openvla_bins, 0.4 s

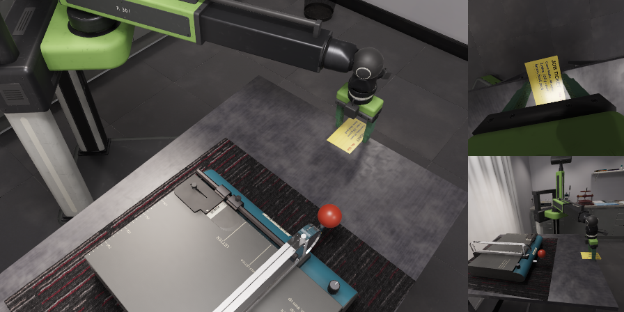R 336 -75 1212, 10 55 83, 75 51 -43, 77. Camera 909, -1 -63 -77

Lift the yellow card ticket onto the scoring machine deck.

129 119 119 163 154 108 206
